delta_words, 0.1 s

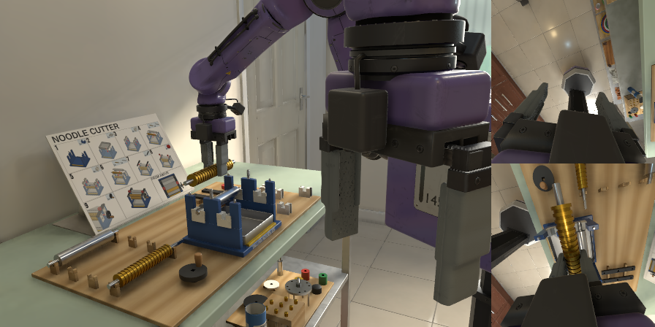R -82 260 928, -1 100 0, -86 -1 51, 28. L 98 138 269, 0 100 0, -47 0 89, 94. Base. Camera 456, -1 26 97, 100 4 0

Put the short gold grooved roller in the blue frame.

R right 61 down 15 away 29 tipaway 0 close 28 L right 1 tipaway 0 B500500500
